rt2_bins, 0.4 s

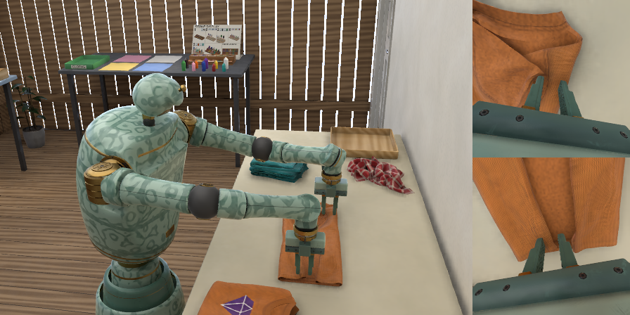R 651 -89 27, 0 0 -100, 98 20 0, 24. L 654 270 32, -1 0 -100, 98 20 -1, 26. Base. Camera 915 -1287 919, -33 85 -40, 93 35 -3

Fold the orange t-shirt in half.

0 134 128 154 128 127 128 187 135 125 153 128 128 127 193 128 128 128
